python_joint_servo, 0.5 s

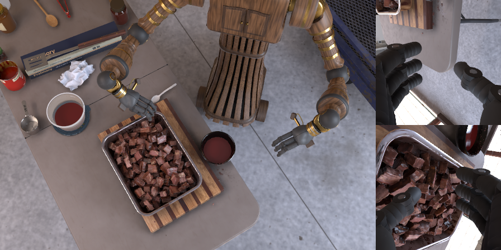R joints 28 37 90 81 -102 -66, 580 -311 1057, 15 68 -72, 8 72 69, 42, tips 0 -31 145, 23 30 147, 0 29 147, -23 30 147. L joints 20 34 107 69 -86 -31, 598 262 1071, 43 -59 -68, -44 52 -73, 40, tips 0 29 145, 23 -29 146, 0 -28 147, -23 -28 147. Torso joints 815. Camera 1275 69 2868, -35 -10 -93, -25 97 -1
right.servo_j([0.485, 0.640, 1.571, 1.407, -1.776, -1.152])
right.gripper.move(0.042)
right.move_thumb(0.000, -0.031, 0.145)
right.move_index(0.023, 0.030, 0.147)
right.move_middle(0.000, 0.029, 0.147)
right.move_ring(-0.023, 0.030, 0.147)
left.servo_j([0.351, 0.600, 1.868, 1.204, -1.499, -0.548])
left.gripper.move(0.040)
left.move_thumb(0.000, 0.029, 0.145)
left.move_index(0.023, -0.029, 0.146)
left.move_middle(0.000, -0.028, 0.147)
left.move_ring(-0.023, -0.028, 0.147)
torso.move(0.815)

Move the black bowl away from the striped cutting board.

right.servo_j([0.441, 0.344, 1.762, 1.144, -1.807, -0.940])
right.gripper.move(0.043)
right.move_thumb(0.000, -0.032, 0.145)
right.move_index(0.023, 0.030, 0.146)
right.move_middle(0.000, 0.029, 0.146)
left.servo_j([0.351, 0.600, 1.869, 1.205, -1.499, -0.548])
left.move_thumb(0.000, 0.030, 0.145)
